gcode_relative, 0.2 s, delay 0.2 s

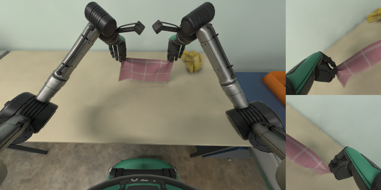R 580 -130 949, 0 0 -100, 100 -1 0, 0, tips 13 40 122, 22 48 125, 3 48 126, -13 47 121, -27 49 109. L 580 96 949, 0 1 -100, -100 1 0, 0, tips 21 -48 121, 22 -60 126, 5 -35 119, -13 -47 122, -28 -49 109. Base. Head 0 45. Camera 148 0 1254, 58 0 -81, 0 -100 0

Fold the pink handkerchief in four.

T1 G91 G1 X-19.9 Y-0.1 Z1.6
T2 G91 G1 X-19.7 Y-0.1 Z1.6
